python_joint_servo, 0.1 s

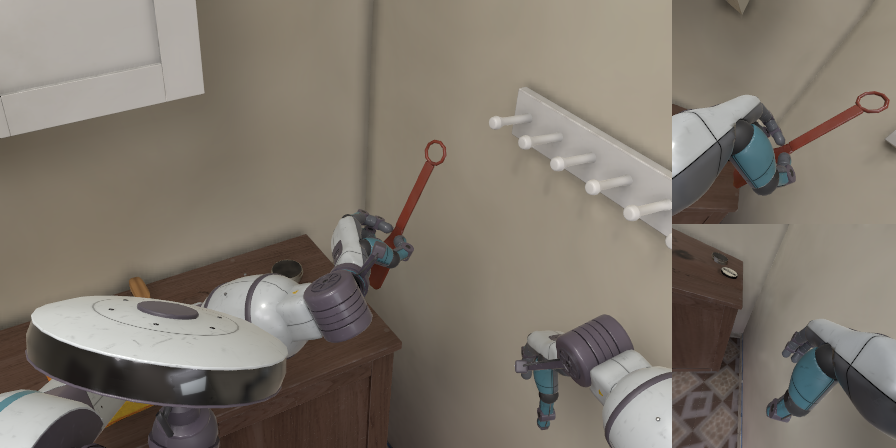R joints 115 87 -85 124 -106 56 -153, 620 -399 990, 1 1 -100, 97 26 1, 87, tips 21 4 153, 30 111 155, 6 111 155. L joints 92 15 -62 124 -9 -105 134, 727 -116 1190, 78 -54 -32, -60 -79 -13, 8, tips 25 -37 134, 27 -74 135, 9 -56 79. Torso joints 408. Camera -356 -306 1992, 79 22 -58, 27 -96 1
right.servo_j([2.011, 1.522, -1.491, 2.168, -1.851, 0.973, -2.667])
right.gripper.move(0.087)
right.move_thumb(0.021, 0.004, 0.153)
right.move_index(0.030, 0.111, 0.155)
right.move_middle(0.006, 0.111, 0.155)
left.servo_j([1.613, 0.262, -1.081, 2.158, -0.161, -1.825, 2.336])
left.gripper.move(0.008)
left.move_thumb(0.025, -0.037, 0.134)
left.move_index(0.027, -0.074, 0.135)
left.move_middle(0.009, -0.056, 0.079)
torso.move(0.408)

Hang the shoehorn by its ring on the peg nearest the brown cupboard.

right.servo_j([2.012, 1.522, -1.490, 2.168, -1.849, 0.973, -2.668])
left.servo_j([1.605, 0.173, -1.101, 2.037, -0.282, -1.725, 2.476])
left.gripper.move(0.000)
left.move_thumb(0.027, -0.046, 0.130)
left.move_index(0.029, -0.066, 0.131)
left.move_middle(0.009, -0.056, 0.078)
